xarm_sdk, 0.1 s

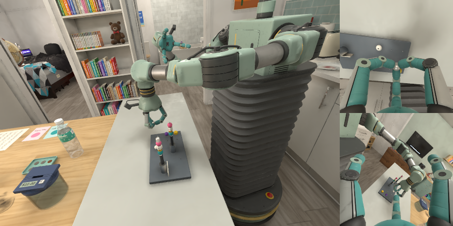R 397 -149 377, -10 99 -7, 98 11 13, 142, tips 0 -82 147, 71 41 147, -71 41 147. L 579 81 101, 0 0 -100, 47 -88 0, 9, tips 0 12 131, 10 -6 131, -11 -6 131. Base. Camera 611 660 492, -16 -85 -51, -96 25 -11
right.set_servo_cartesian([397.2, -148.9, 377.0, 117.1, -81.4, 159.1])
right.set_gripper_position(850)
right.move_thumb(0.0, -81.8, 146.7)
right.move_index(70.7, 40.8, 146.7)
right.move_middle(-70.7, 40.8, 146.7)
left.set_servo_cartesian([578.7, 81.1, 100.5, 179.8, 0.1, 27.9])
left.set_gripper_position(52)
left.move_thumb(0.0, 12.5, 131.4)
left.move_index(10.5, -5.9, 131.5)
left.move_middle(-11.0, -6.3, 131.3)
base.move(0.0, 0.0, 0.0)

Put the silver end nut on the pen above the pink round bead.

right.set_servo_cartesian([397.3, -149.1, 376.9, 117.2, -81.4, 159.0])
left.set_servo_cartesian([574.5, 90.9, 113.2, 179.9, 0.1, 53.8])
left.set_gripper_position(0)
left.move_thumb(0.0, 7.7, 128.5)
left.move_index(4.3, -2.6, 127.3)
left.move_middle(-4.5, -2.8, 126.9)
base.move(-0.1, 0.0, 0.0)
